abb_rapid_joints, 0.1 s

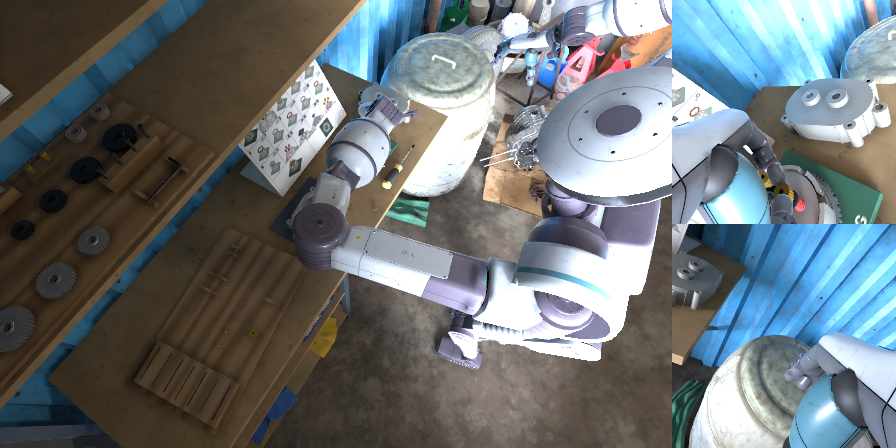R joints 62 140 -78 133 66 -11 48, 299 -653 152, 0 0 -100, 94 -35 0, 119, tips 21 -14 152, 30 130 154, 6 130 155. L joints 118 12 -101 102 57 -58 59, 651 -246 97, 1 2 -100, -73 68 0, 3, tips 24 -41 133, 26 -75 136, 9 -54 86. Torso joints 446. Base. Camera 324 556 1185, 23 -37 -90, -89 -44 -5
T_ROB_R: MoveAbsJ [62.2,139.7,-78.3,132.6,66.0,-10.9,47.9], vmax, fine, tool0;
T_ROB_R: g_MoveTo 119.0;
T_ROB_R: Set_thumb [21.3,-13.6,151.9];
T_ROB_R: Set_index [29.9,129.6,153.6];
T_ROB_R: Set_middle [5.8,130.3,154.5];
T_ROB_L: MoveAbsJ [117.7,12.2,-100.9,102.5,56.6,-57.5,59.3], vmax, fine, tool0;
T_ROB_L: g_MoveTo 3.3;
T_ROB_L: Set_thumb [24.4,-41.0,132.6];
T_ROB_L: Set_index [26.4,-75.4,135.6];
T_ROB_L: Set_middle [8.8,-54.0,85.9];
Set_torso [446.5];
Set_base [0.0,0.0,0.0];

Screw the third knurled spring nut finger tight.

T_ROB_R: MoveAbsJ [62.1,139.7,-78.2,132.6,66.1,-11.0,47.9], vmax, fine, tool0;
T_ROB_R: Set_thumb [21.2,-13.5,151.9];
T_ROB_L: MoveAbsJ [119.1,13.7,-102.7,99.2,70.4,-45.1,34.3], vmax, fine, tool0;
T_ROB_L: g_MoveTo 0.0;
T_ROB_L: Set_thumb [24.3,-43.7,131.8];
T_ROB_L: Set_index [27.5,-70.2,133.6];
T_ROB_L: Set_middle [8.8,-54.0,85.8];
